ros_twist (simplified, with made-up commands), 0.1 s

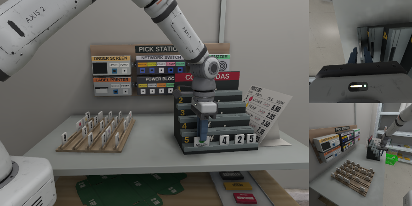R 431 -463 65, 0 0 -100, 97 25 0, 19. Camera -226 -404 337, 96 15 -24, 15 -99 -1

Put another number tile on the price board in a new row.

twist: {linear: {x: -0.031, y: 0.081, z: 0.124}, angular: {x: 0.05, y: 0.01, z: -0.48}}
gripper: {position: 0.019}
